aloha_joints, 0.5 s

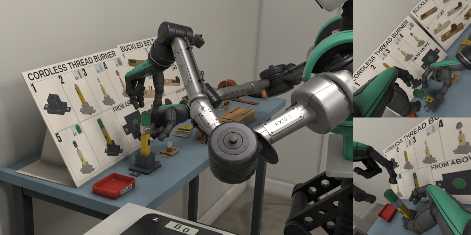R joints 59 35 -73 106 -155 29 -69, 520 104 83, 2 90 -44, 100 -2 -1, 43, tips 15 18 124, 23 76 125, 6 76 125, -10 40 66, -21 39 60. L joints 60 40 -34 113 56 -91 22, 521 136 174, 1 0 -100, -90 44 -1, 43, tips 15 -18 124, 24 -76 125, 6 -76 125, -10 -40 66, -21 -39 60. Torso joints 240. Camera 93 1262 530, 28 -91 -31, -95 -31 3
[1.043, 0.704, -0.595, 1.980, 0.972, -1.594, 0.380, 0.45, 0.015, -0.018, 0.124, 0.024, -0.076, 0.125, 0.006, -0.076, 0.125, -0.010, -0.040, 0.066, -0.021, -0.039, 0.060, 1.037, 0.605, -1.266, 1.851, -2.710, 0.506, -1.199, 0.45, 0.015, 0.018, 0.124, 0.023, 0.076, 0.125, 0.006, 0.076, 0.125, -0.010, 0.040, 0.066, -0.021, 0.039, 0.060, 0.240]

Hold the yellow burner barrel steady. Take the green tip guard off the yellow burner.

[0.973, 0.723, -0.611, 1.989, 0.934, -1.527, 0.373, 0.28, 0.015, -0.026, 0.124, 0.023, -0.067, 0.125, 0.006, -0.066, 0.125, -0.010, -0.040, 0.066, -0.021, -0.039, 0.060, 1.012, 0.507, -1.275, 1.770, -2.786, 0.508, -1.172, 0.29, 0.015, 0.025, 0.124, 0.023, 0.068, 0.125, 0.006, 0.066, 0.125, -0.010, 0.040, 0.066, -0.021, 0.039, 0.059, 0.240]
